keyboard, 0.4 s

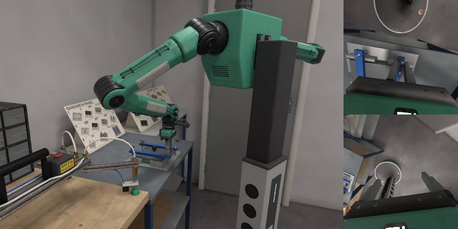R 517 89 1613, 0 100 -1, 93 0 36, 110. L -6 464 1132, 1 100 -1, -32 0 -95, 17. Base. Camera 550, 1 24 97, 100 -2 0

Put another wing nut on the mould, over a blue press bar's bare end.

L> a1 f7 w1 x17
